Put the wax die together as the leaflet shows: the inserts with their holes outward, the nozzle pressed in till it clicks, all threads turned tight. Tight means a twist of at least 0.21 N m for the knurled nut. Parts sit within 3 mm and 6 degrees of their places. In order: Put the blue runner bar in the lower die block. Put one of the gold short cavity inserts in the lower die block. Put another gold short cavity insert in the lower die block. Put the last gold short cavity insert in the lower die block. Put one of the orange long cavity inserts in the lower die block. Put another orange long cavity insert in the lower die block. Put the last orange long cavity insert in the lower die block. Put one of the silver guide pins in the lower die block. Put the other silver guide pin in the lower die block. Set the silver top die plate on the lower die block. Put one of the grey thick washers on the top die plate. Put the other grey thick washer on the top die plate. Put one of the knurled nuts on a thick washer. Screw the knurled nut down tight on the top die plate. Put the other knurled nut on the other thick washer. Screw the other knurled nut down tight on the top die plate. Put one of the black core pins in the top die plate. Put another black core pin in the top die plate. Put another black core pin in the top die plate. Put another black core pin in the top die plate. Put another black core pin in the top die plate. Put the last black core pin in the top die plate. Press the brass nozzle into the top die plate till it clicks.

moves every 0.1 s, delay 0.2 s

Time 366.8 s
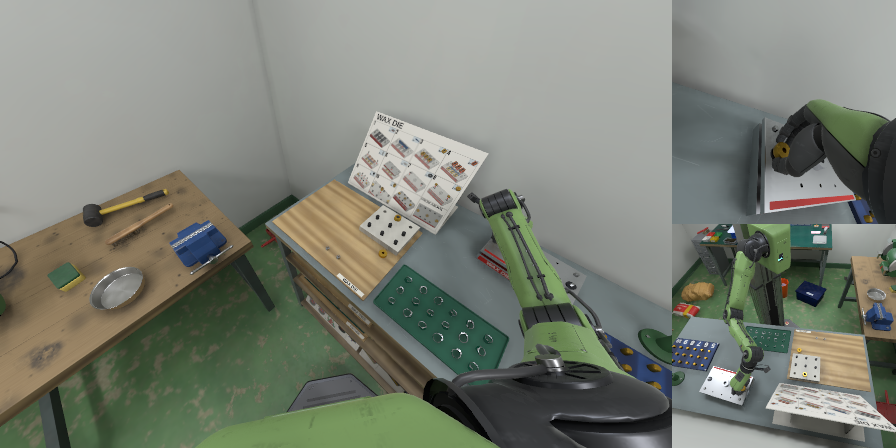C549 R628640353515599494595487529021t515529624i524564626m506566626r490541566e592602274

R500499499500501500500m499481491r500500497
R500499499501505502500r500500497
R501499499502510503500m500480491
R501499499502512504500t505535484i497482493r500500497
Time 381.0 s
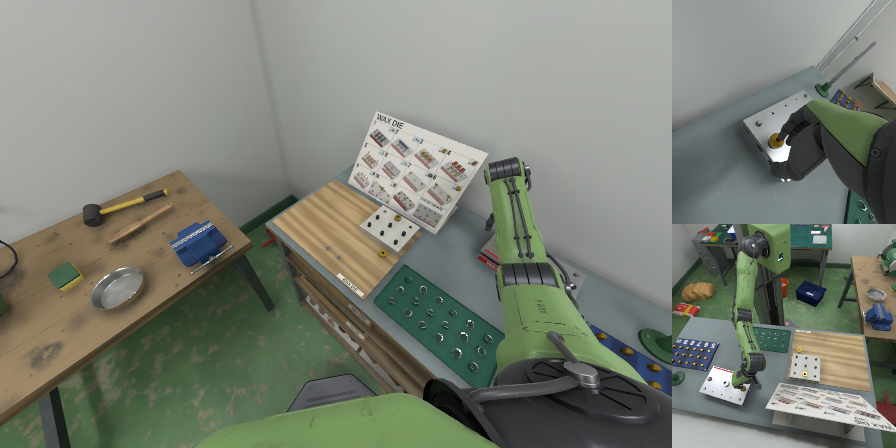C549 R619633354493600504592508462035t515521624i523572625m506572625r490540566e584598290

R474501501498481500500
R473501501498481500500
R472500501498481500500
R472500501498481500500
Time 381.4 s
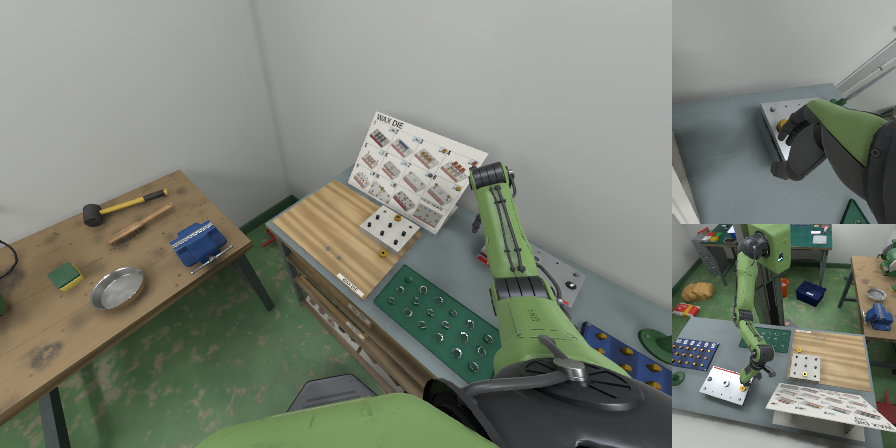C549 R609634355493600499599507488035t515521624i523572625m506572625r490540566e582603286

R472500501498481500500
R472500500499481500500
R471500500499481500500
R470500500499480500500
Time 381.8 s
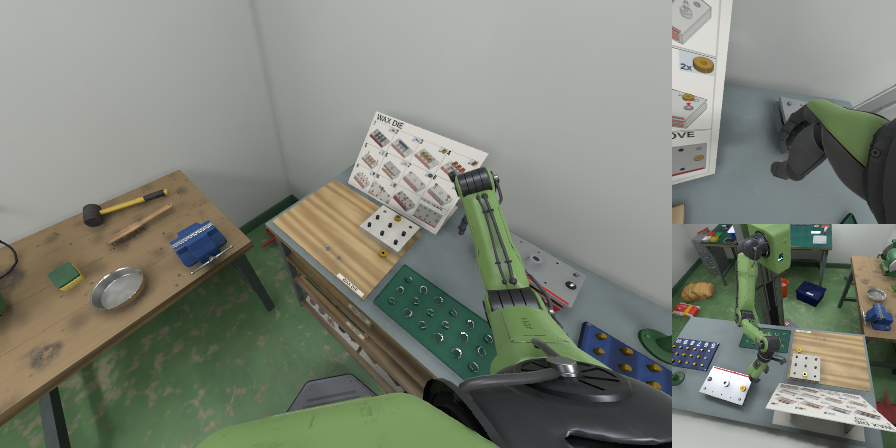C549 R598634355494600495599507515035t515521624i523572625m506572625r490540566e580608282

R469499499500480500500
R469499499500481500500
R468499499500481500500
R468499500500481500500
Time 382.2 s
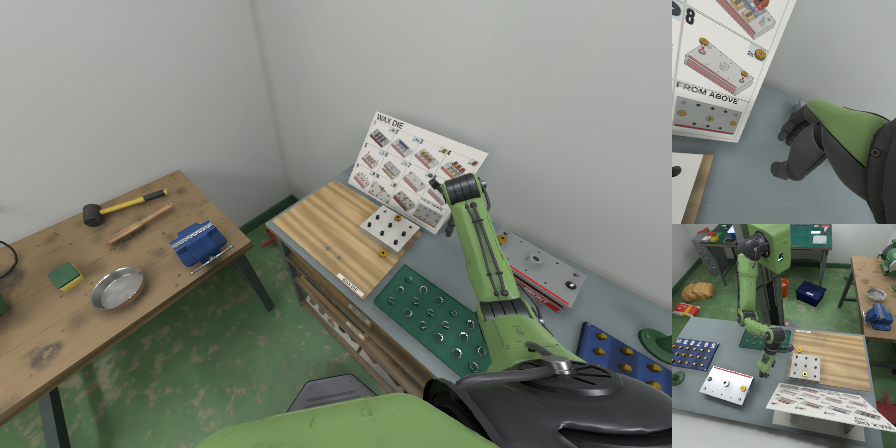C549 R586633354496600493591506542035t515521624i523572625m506572625r490540566e577612279

R467499499500481500500
R466500499501481500500
R465499499501480501500
R465500498501480501500
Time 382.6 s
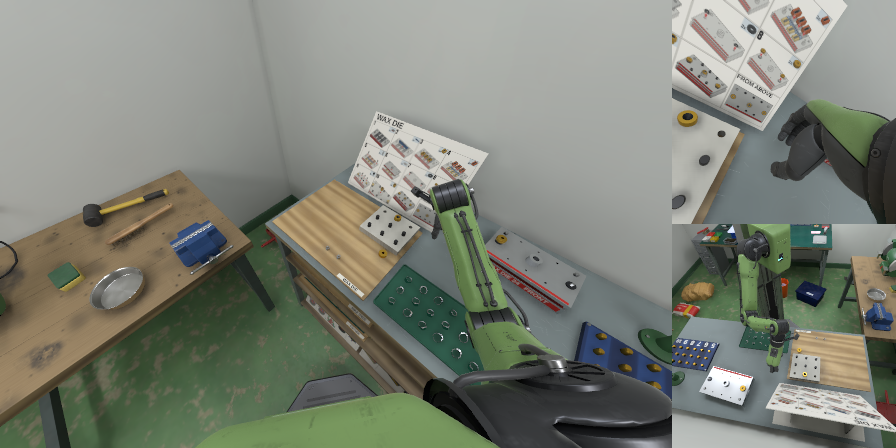C549 R573633354498600492576506565035t515521624i523572625m506572625r490540566e571617277

R464500498501481501500
R464500498501481501500
R463500498501481501500
R462501497501480501500
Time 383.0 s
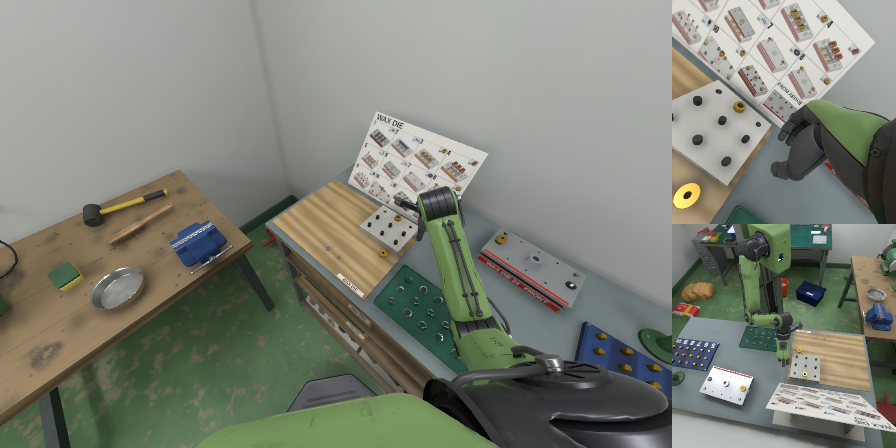C549 R559633353500600494555506583035t515521624i523572625m506572625r490540566e563621275

R461501496501480501500
R460501496501481501500
R460500497502481501500
R461500497502481501500
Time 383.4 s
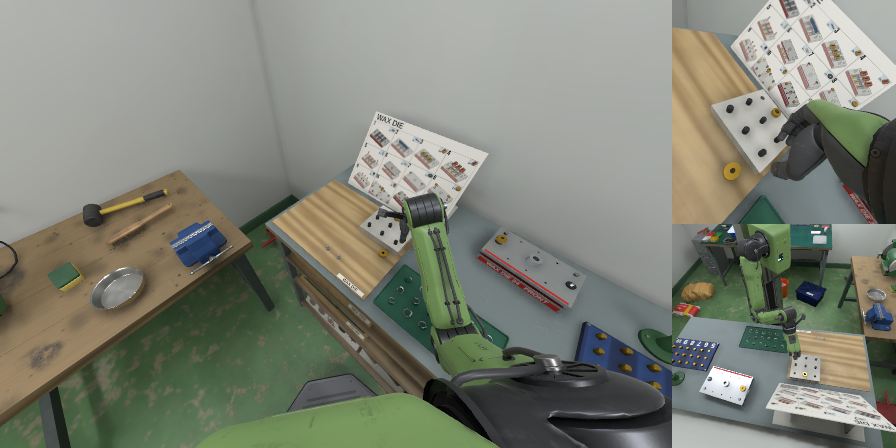C549 R544633352501600495530504595035t515521624i523572625m506572625r490540566e553625273

R464499497502483501500
R469499497502486501500
R476499498502490501500
R483500498501492501500
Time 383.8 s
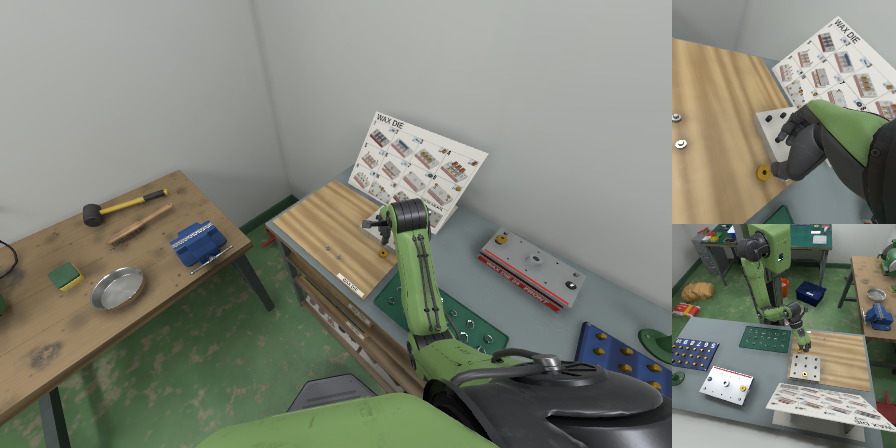C549 R529633351501600498505502600035t515521624i523572625m506572625r490540566e542628271

R490500499501495500500
hold
hold
hold
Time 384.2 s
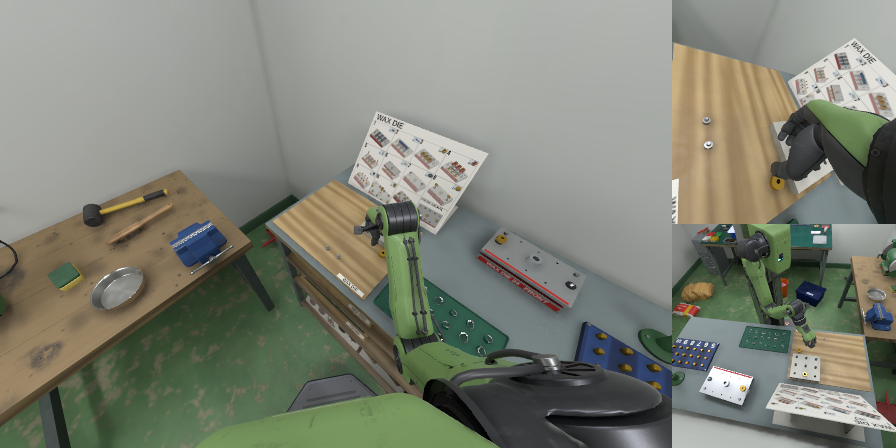C549 R523633351501600500495500600035t515521624i523572625m506572625r490540566e538628270

B500500494
B500500480
B500500464
B500500459
R501499499 B500500469
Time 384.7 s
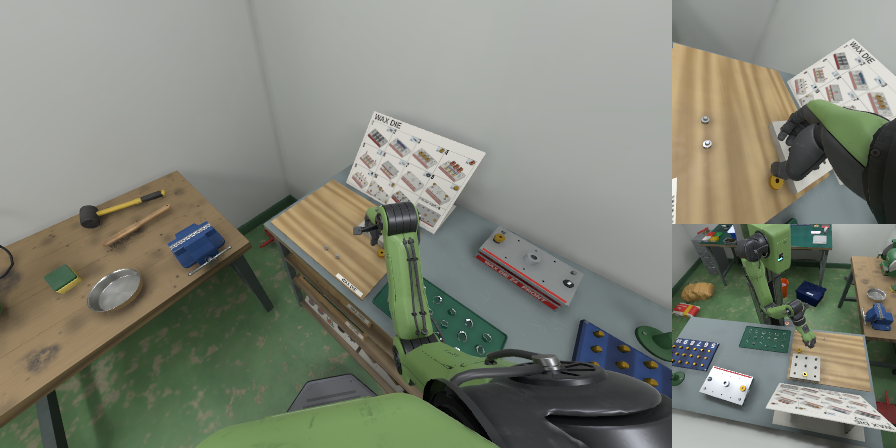C549 R523633351501600500496500600035t515521624i523572625m506572625r490540566e539628269

hold
R498500500
hold
hold
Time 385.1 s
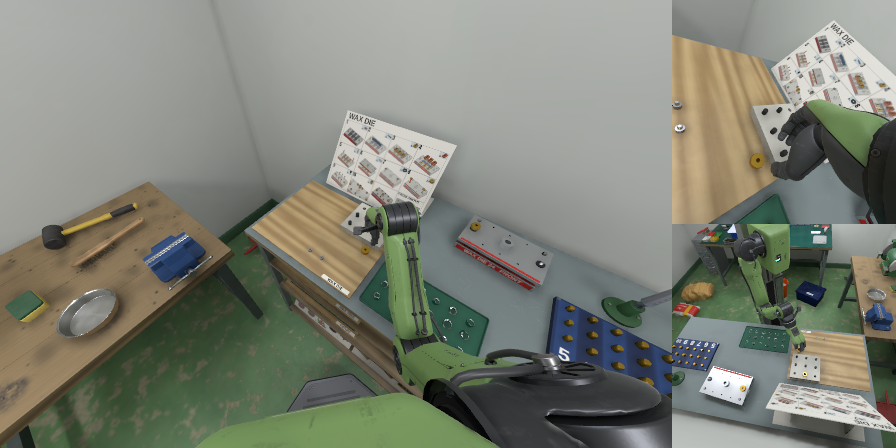C549 R523633351501600500496500600035t515521624i523572625m506572625r490540566e537628270

hold
hold
hold
R498510500500499500500t500499500i500501500m500501500
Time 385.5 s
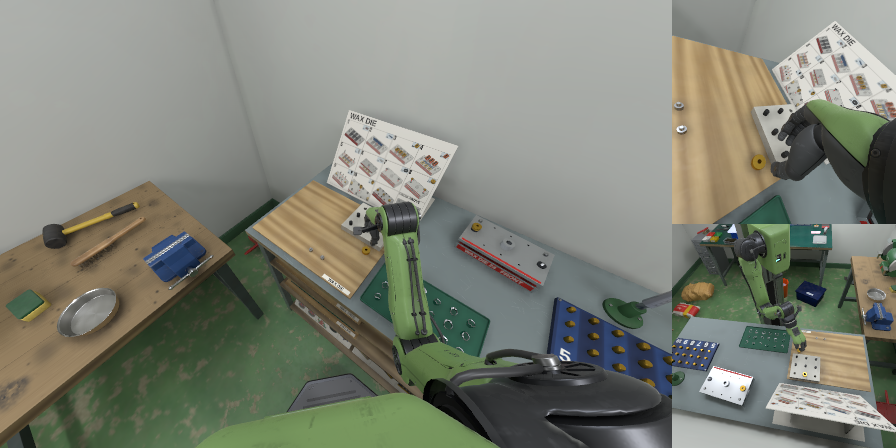C549 R523633351501600500496500600035t515521624i523572625m506572625r490540566e537628270

R496520500
R495528499500498501500
R495528499
R497524499500499500500
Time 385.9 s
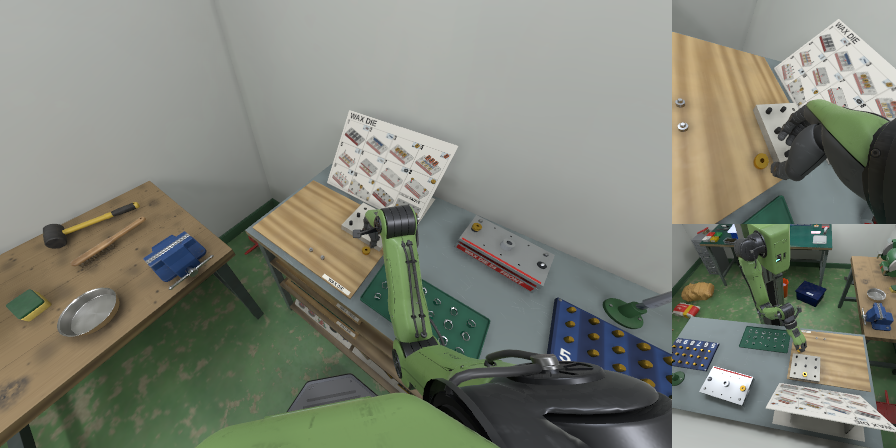C549 R522638351500600500494500600037t515521624i523573625m506573625r490540566e537630266

R499516500
R500508500
R500503500500500500500
hold
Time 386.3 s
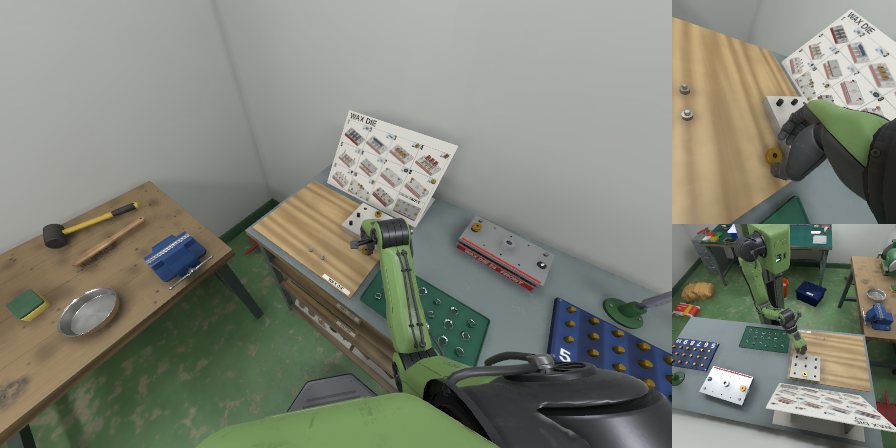C549 R521647351500600500493500600037t515521624i523573625m506573625r490540566e537631262

hold
R499505500
R499510500
R500514499
R500515499
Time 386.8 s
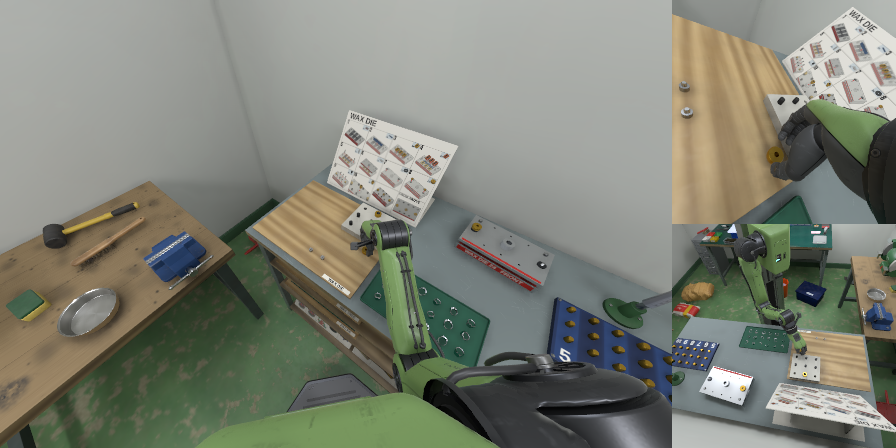C549 R521647351500600501493499600036t515521624i523573625m506571624r490540566e537631262

R501512500m500505502
R501510500498500500500m500507503
Rm500508503
Rm500509504
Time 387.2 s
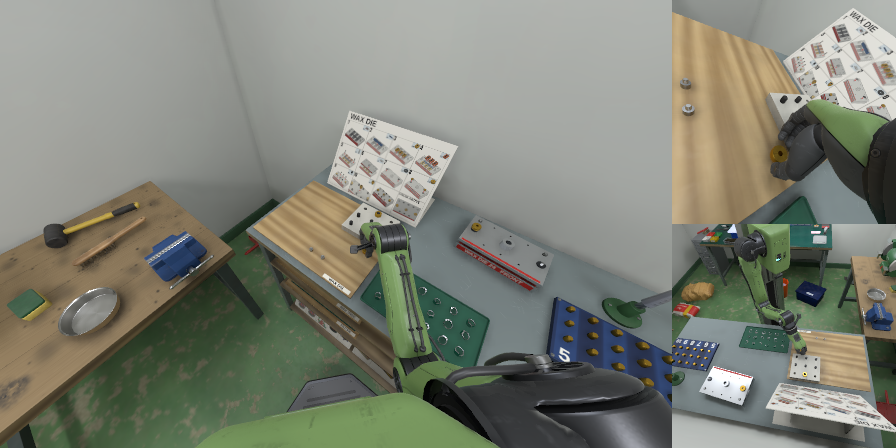C549 R521649352500600502492498600034t515521624i523573625m507568623r490540566e537631261

Rm500510504
R501503501498500500500m499511504
R501497502m499512504
R500488503499500500500m499512503
R500481504
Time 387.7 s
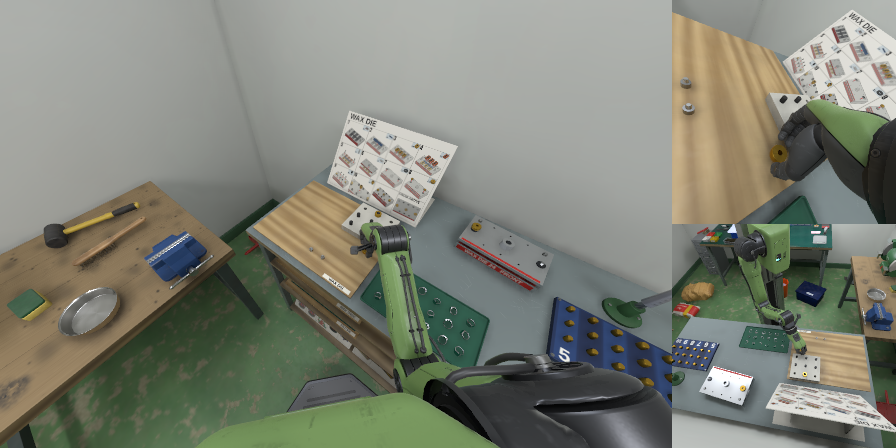C549 R521649351500600502492498600035t515521624i523573625m507570625r490540566e537631261

R500484502m499508501
R500493500500500500500m500496499
Rm500493498
Rm501493498
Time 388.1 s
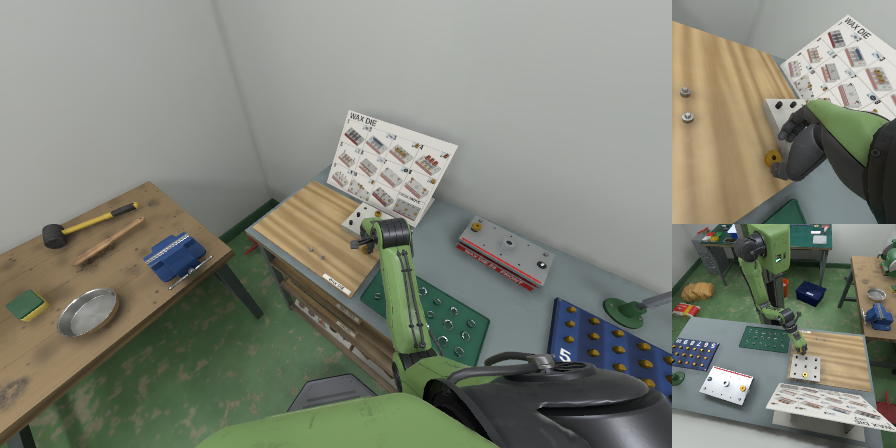C549 R521644351500600502492498600041t515521624i523573625m506581627r490540566e537630263

R500498500
R500490500
R501480500501501500500
R506475499504504502500
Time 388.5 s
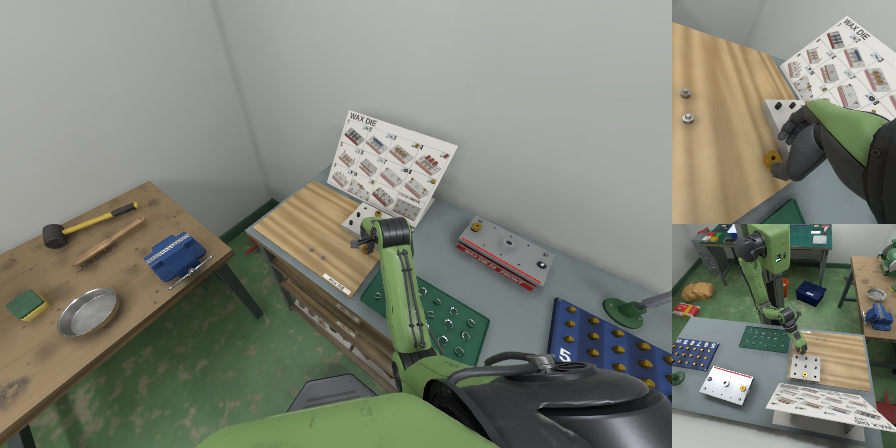C549 R521643351500600502492498600038t515520624i523573625m507574625r490540566e536630264

R512477496508507503500
R517483493511510505500
R520488491514510506500
R521490490516510506500
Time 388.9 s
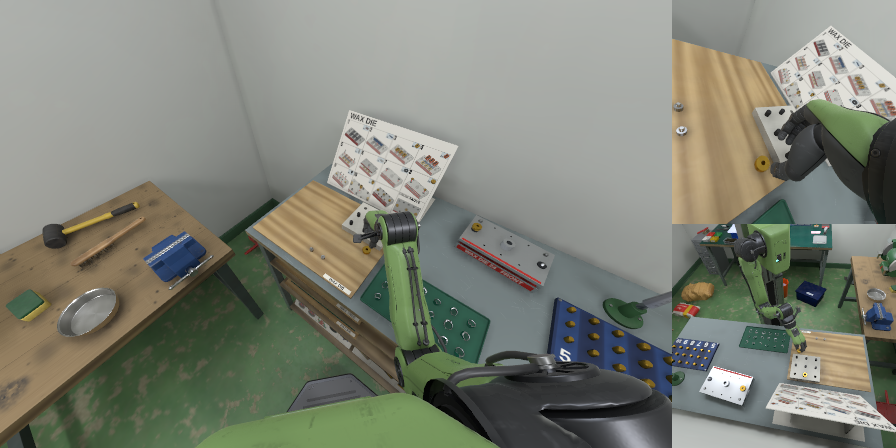C549 R524634350498599510499490599037t515520624i523573625m507573625r490540566e541630262

R523490489517508506500
R525489488518505506500
R527488487518502505500
R527486487518496503500
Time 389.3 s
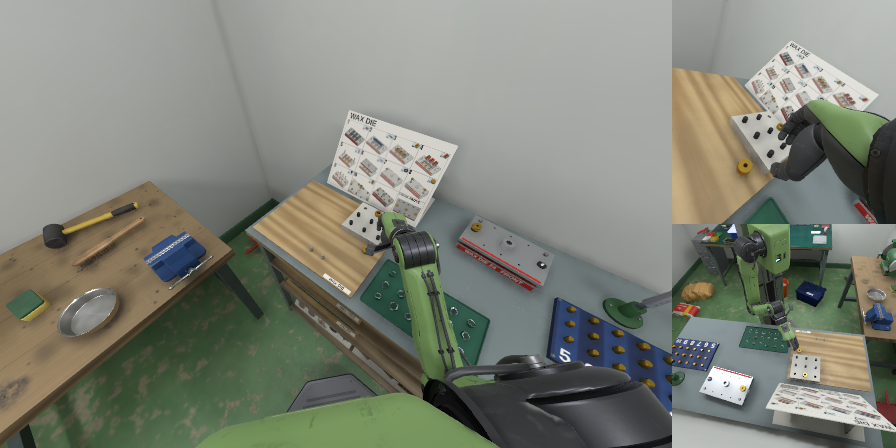C549 R533629347492594533513468594037t515520624i523573625m507573625r490540566e558630247

R525485489516490501500
R519486492512486498500
R514486497508483497500
R509488499505482496500
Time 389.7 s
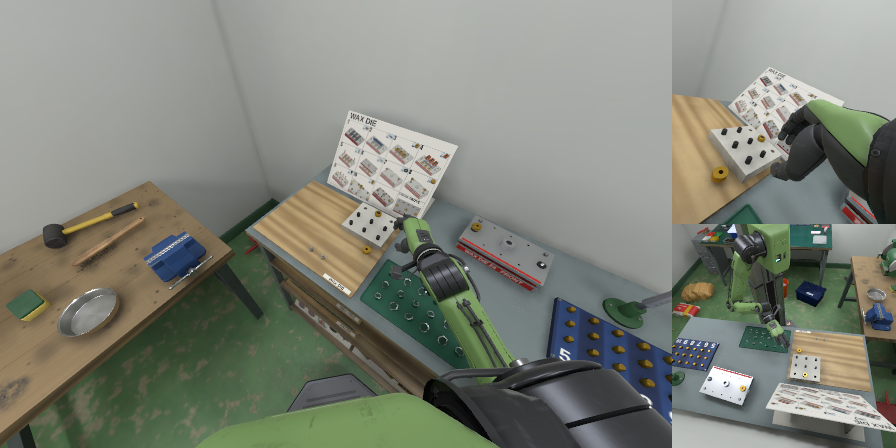C549 R543623343486584553508448585037t515520624i523573625m507573625r490540566e590614236

R507490500502481494500
R505491501500481493500
R504492501498481493500
R503493501496482493500
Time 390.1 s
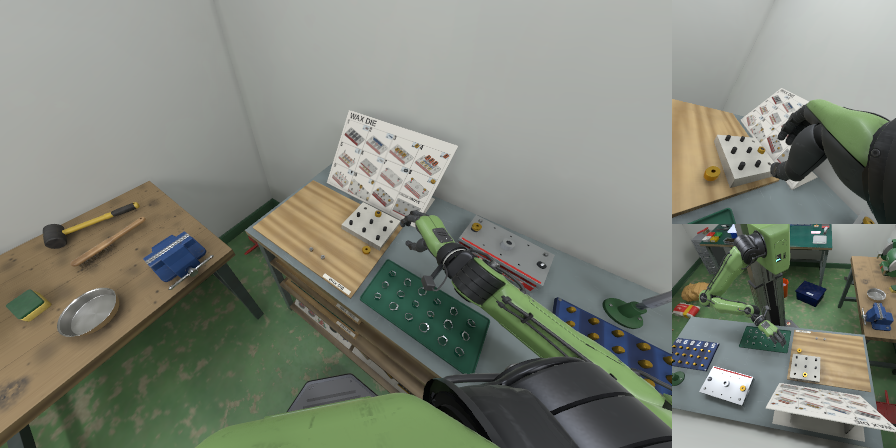C549 R546618342477582553482443580037t515520624i523573625m507573625r490540566e612586242

R503493502494483493500
R503493503493483492500
R503494503492484492500
R503494503491485491500
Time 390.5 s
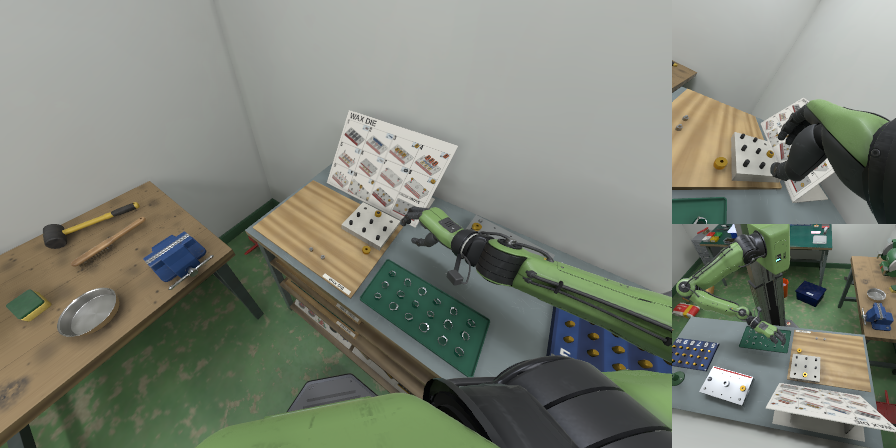C549 R547616342473587541457451576037t515520624i523573625m507573625r490540566e619558256

R503494503491486491500
R502493503490486490500
R501492503489487490500
R499491503488488490500
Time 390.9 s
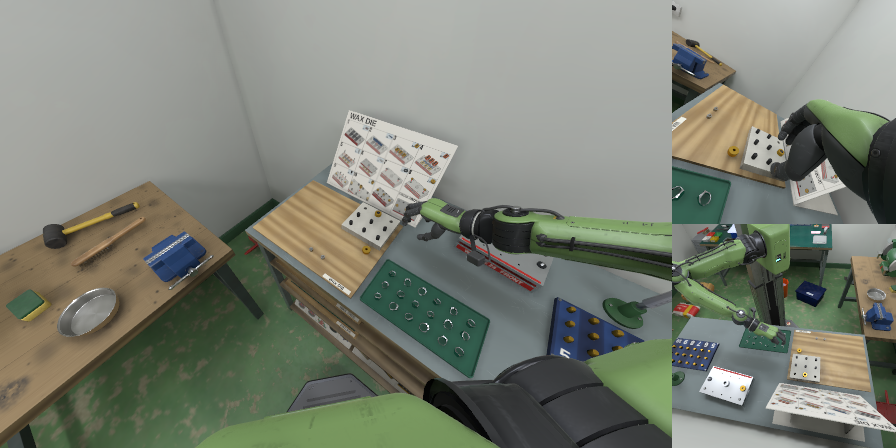C549 R549614342477594525437467570037t515520624i523573625m507573625r490540566e614534270

R498492504488489490500
R498493503490491491500
R497494503492493493500
R498495501494495495500
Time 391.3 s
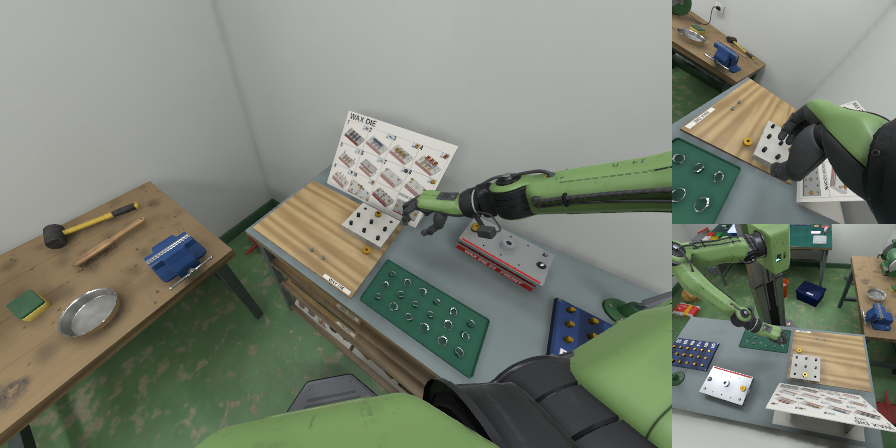C549 R549610343489599505422488561037t515520624i523573625m507573625r490540566e602515283

R498497501495497496500
R499497500
hold
hold
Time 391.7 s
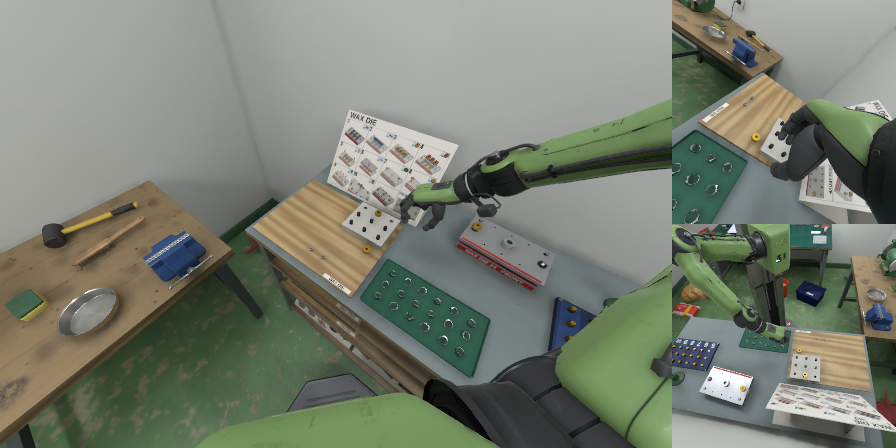C549 R549608343495600496418498557037t515520624i523573625m507573625r490540566e595509288

hold
B500500501
B500500511
B500500528
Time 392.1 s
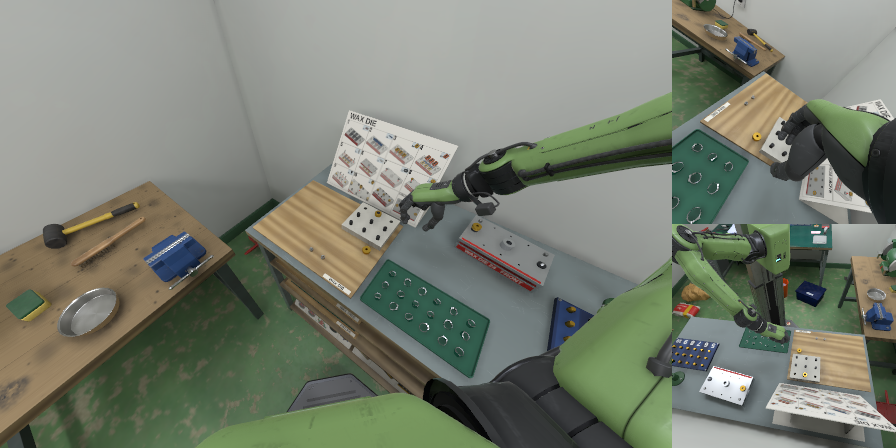C549 R549609343495600496418498557037t515520624i523573625m507573625r490540566e595510288

B500500547
R498500501 B500500558
B500500560
B500500551
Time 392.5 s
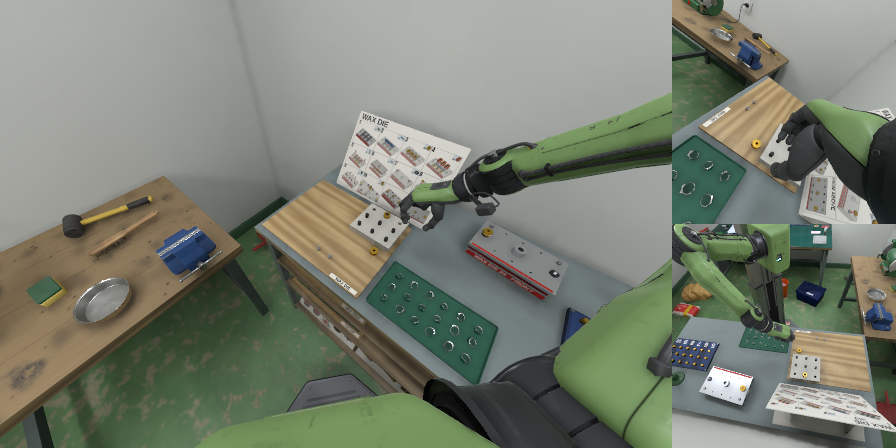C549 R549609343495600497418498557037t515520624i523573625m507573625r490540566e593510290

B500500533
hold
R502500499
hold
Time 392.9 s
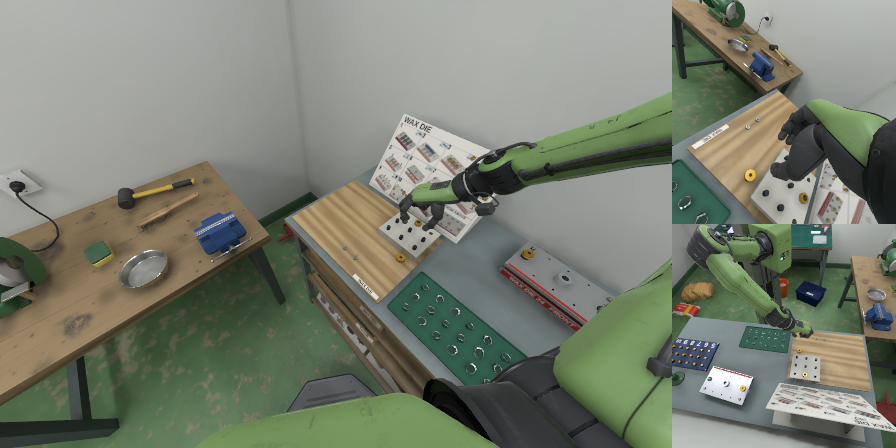C549 R549609343496600496418499557037t515520624i523573625m507573625r490540566e595510288

hold
hold
hold
hold
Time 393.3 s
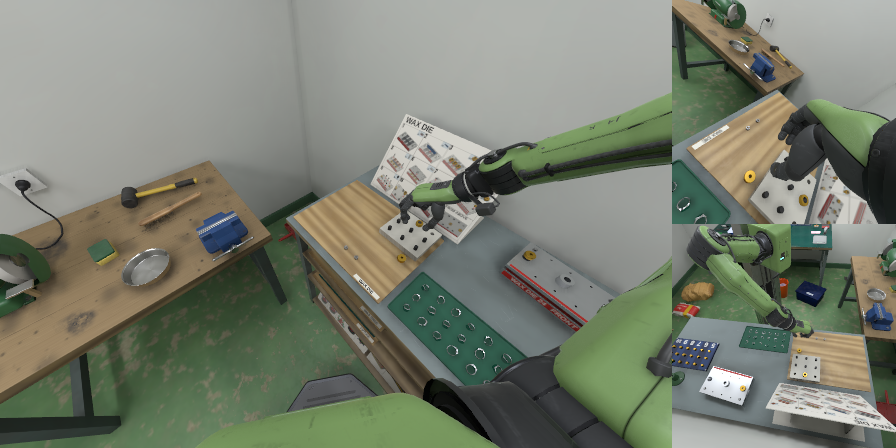C549 R549609343495600497418498557037t515520624i523573625m507573625r490540566e595510288

hold
R500502500
R500508500e500508500
R500515500e500515500
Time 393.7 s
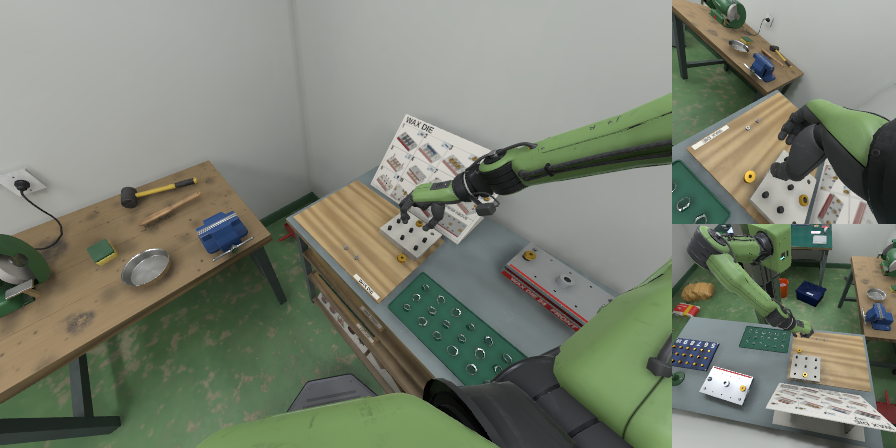C549 R549609343495600497418498557037t515520624i523573625m507573625r490540566e595510288

R500522500e500520501
R500527500e500524501
R499529500e500525501
R499527501e500524501
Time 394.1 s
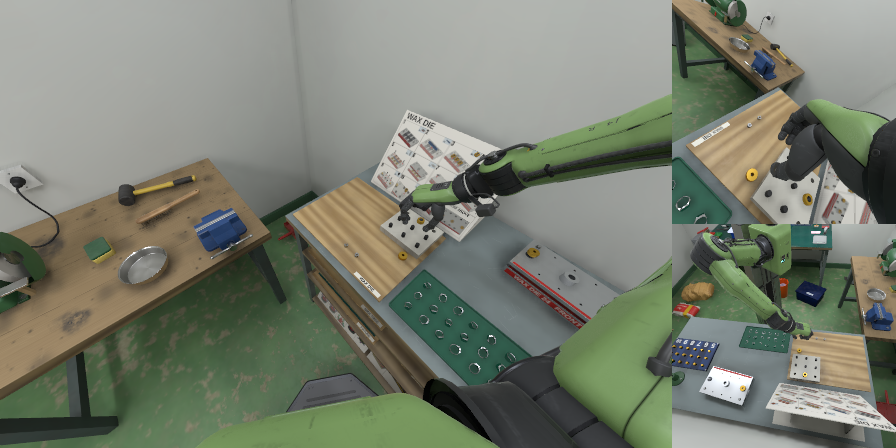C549 R549609343496600497418498557037t515520624i523573625m507573625r490540566e595512288

R499524501e500523500
R499523501e500523500
R499523501e500523500
R499525501e500523500
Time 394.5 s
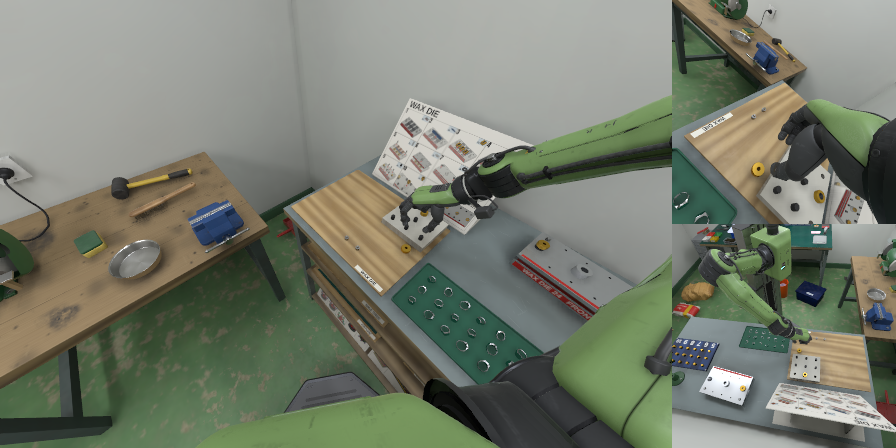C549 R549610343496600497418499557037t515520624i523573625m507573625r490540566e596512288

R499525501e500524500
R499525501e500524500
R499521501e500522499
R499515501e499518499
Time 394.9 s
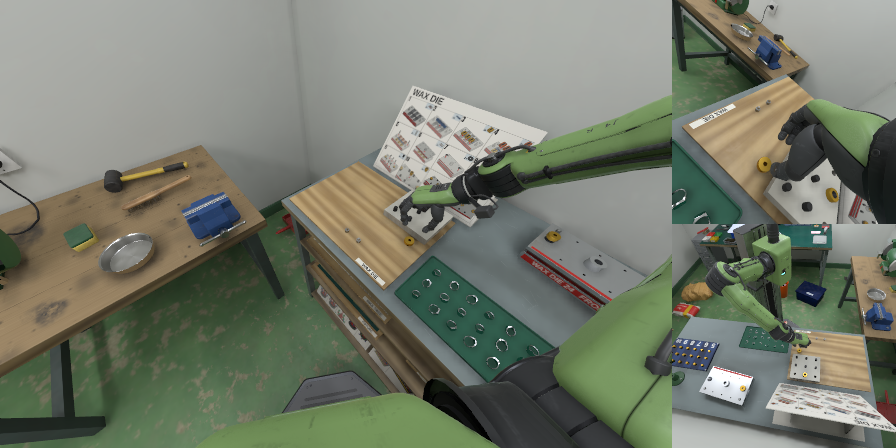C549 R549610343496600497418499557037t515520624i523573625m507573625r490540566e595512288

hold
hold
hold
hold
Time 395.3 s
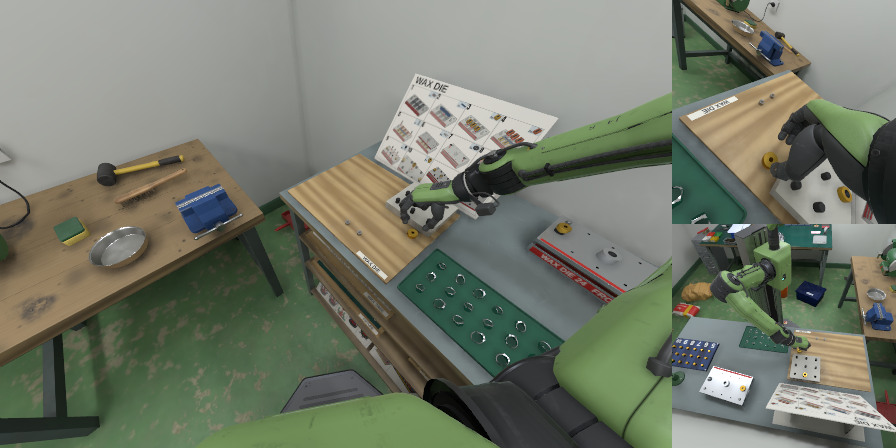C549 R549609343495600496418498557037t515520624i523573625m507573625r490540566e595510288

hold
R500506499501501499500
R500511499502502497500
R500512499502504497500
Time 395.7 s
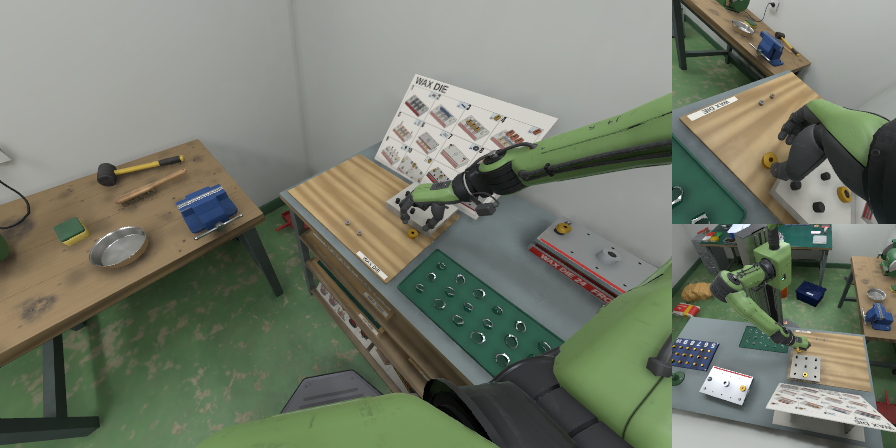C549 R549609343496600497418498557037t515520624i523573625m507573625r490540566e595510288

R499510499502505498500
R499507499501505499500
R500505499500504500500
R500502500
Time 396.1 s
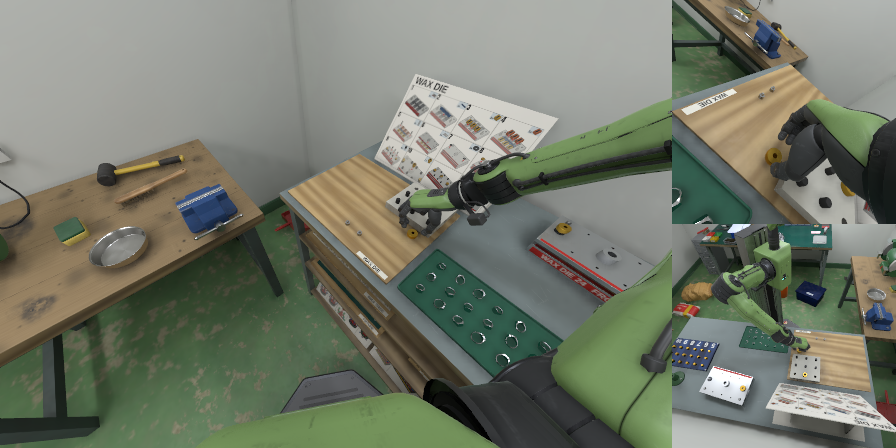C549 R549614343499600500422500562037t515520624i523573625m507573625r490540566e595511289

hold
hold
R500502500501502500500
R500503500501503500500
R500505499500505500500
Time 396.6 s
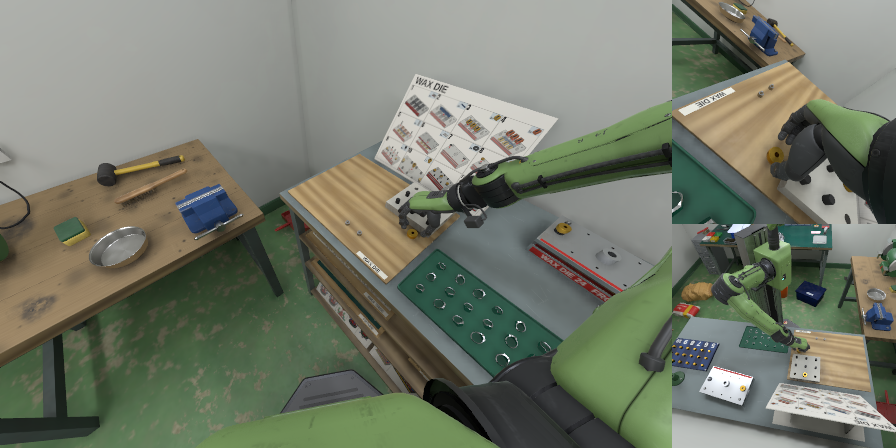C549 R549614343499600499423500564037t515520624i523573625m507573625r490540566e596512289

R499506500500507500500
R499507500500510500500
R499507500500511499500
R500506500500511499500
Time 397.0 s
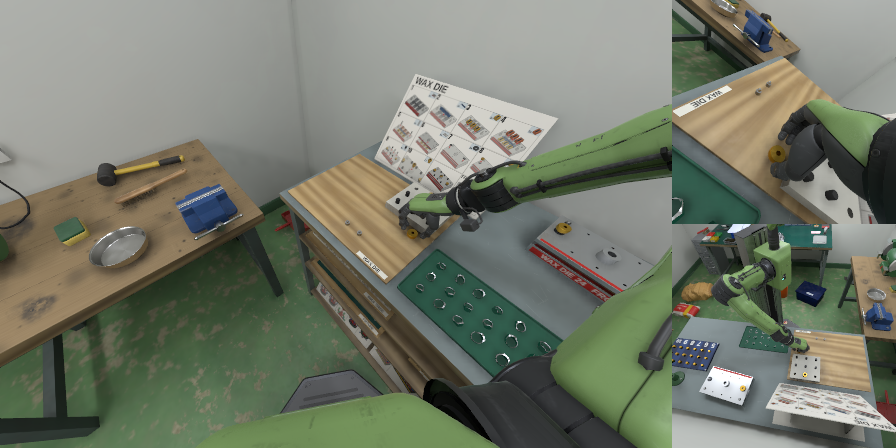C549 R549616343499600500429499570037t515520624i523573625m507573625r490540566e596513289

R500505499500509499500
R500503500500506500500
R500502500500503500500
hold
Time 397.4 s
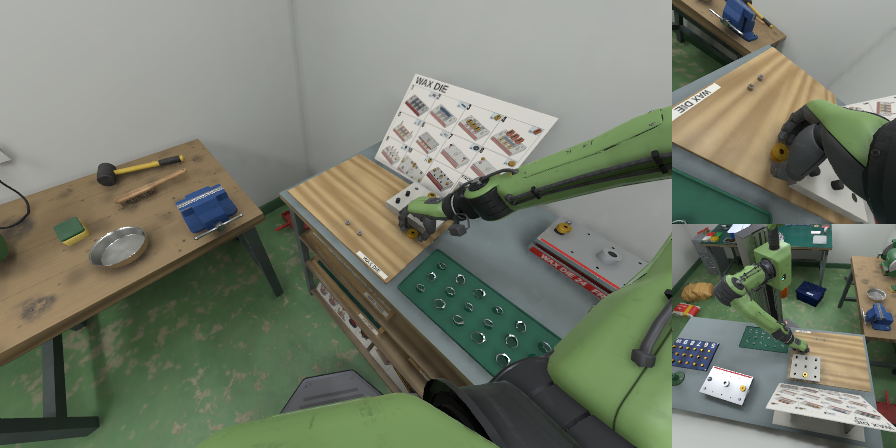C549 R549619343500600500439500580037t515520624i523573625m507573625r490540566e595513291

hold
hold
Rt500504500i500496500m500495500
hold
Rt500504500i500496500m500495500
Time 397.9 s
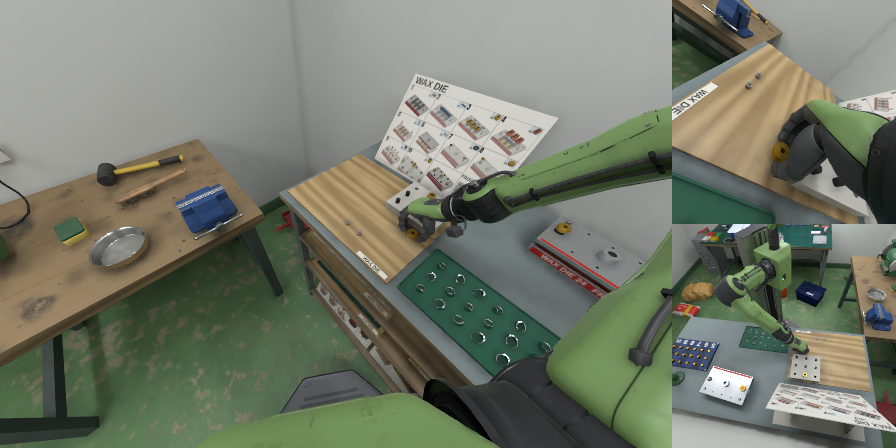C549 R549619343500600500441500581036t515521624i523572625m507573625r490540566e594513291

Rt500504500i500496500m500495500
Rt500504500i500496500m500495500
Rt500504500i500496500m500495500
Rt500504500i500496500m500495500
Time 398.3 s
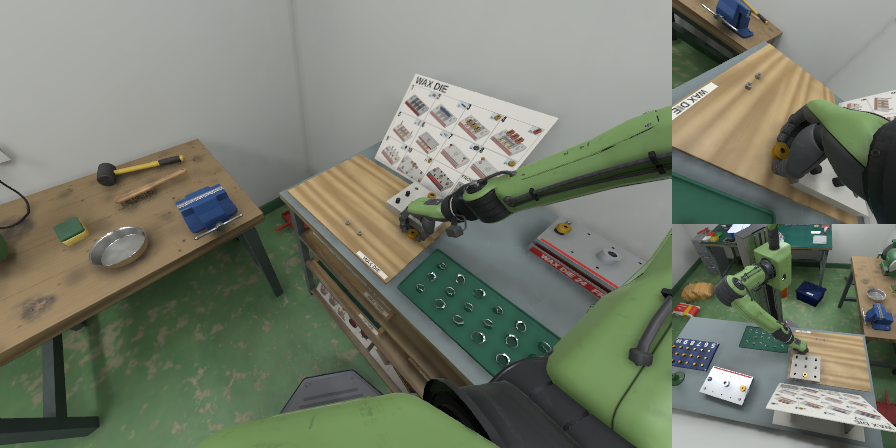C549 R549619343500600500441500581025t515526624i523567625m507566625r490540566e594513291

Rt500499500i500495500m499500500
Rt500506498i500498499m500497498
Rt501514496i499496498m500495497r500500497
Rt501517495i499496498m500493497
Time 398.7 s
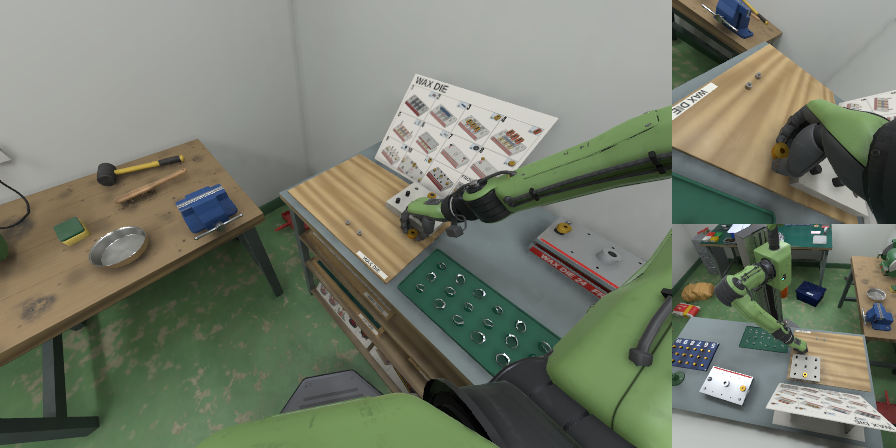C549 R549619343500600500441500581023t515525625i524564626m506564625r490540566e594513291

Rt501512497i499496499m499495498r500500497
Rm499494498r500500497
Ri499495499r500500497
Ri500494498
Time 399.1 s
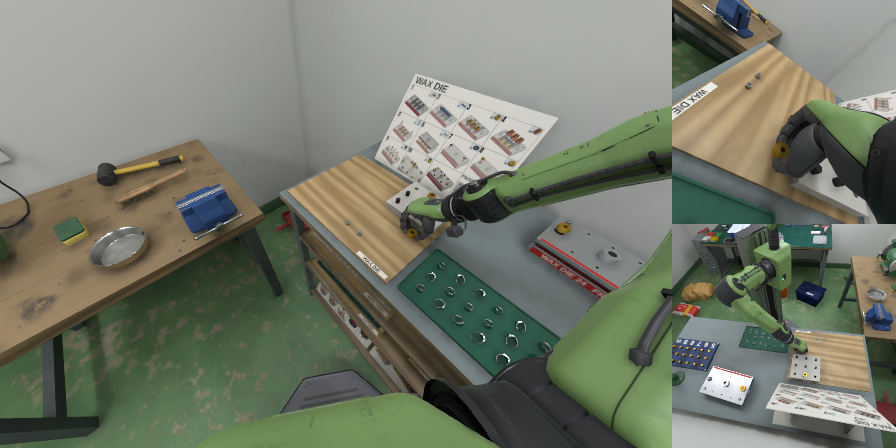C549 R549619343500600500441500581021t515528624i523565625m506564625r490540562e594513291

Rt501512497r500500497
hold
R499498500t501513497r500501497
R499494500m500493498e500494500
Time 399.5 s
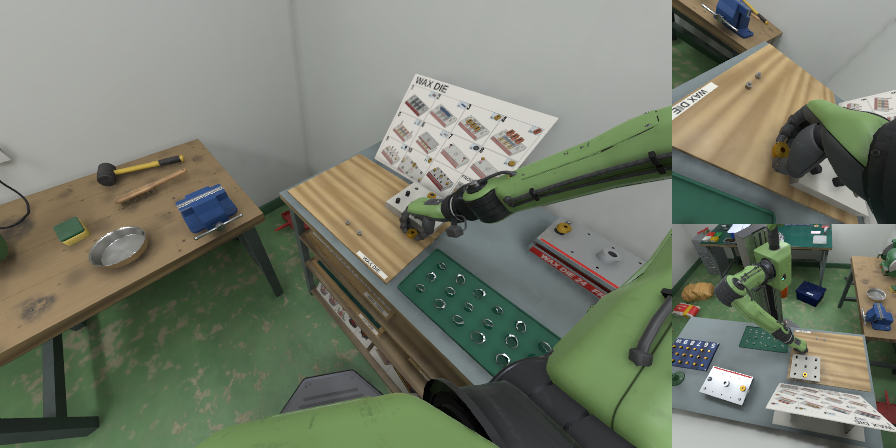C549 R549619343500600500441500581021t515528624i524564625m506564625r490541559e594513291

R500487499i499494499e500487500
R500480499t501514496r500501499e501480500
R500475499i499493498m500493497e501477499
R500471500r500501499e502476497
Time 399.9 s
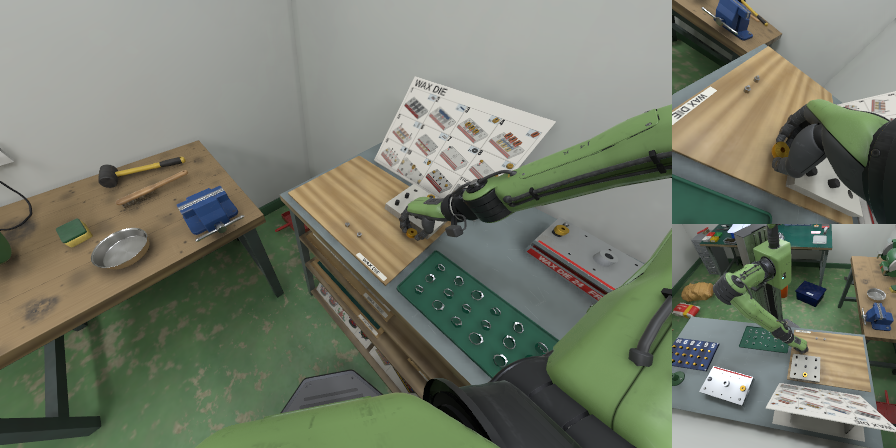C549 R549619343500600500441500581021t516528624i524565625m506564625r490542557e594513291

R500471500t501516496i498492498m500492497e501476498
R501472499e501476499
R501475498e500477500
R501475498e500477500
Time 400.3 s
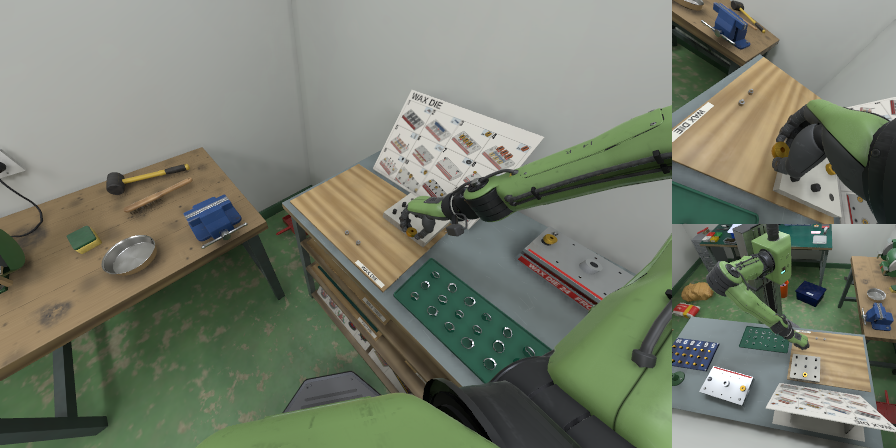C549 R548618343499600501440499580021t516528624i523565625m506563625r490543556e595512290

R501474498e500476500
R501474499e500476500
R501474499e500476500
R502475499e500477500
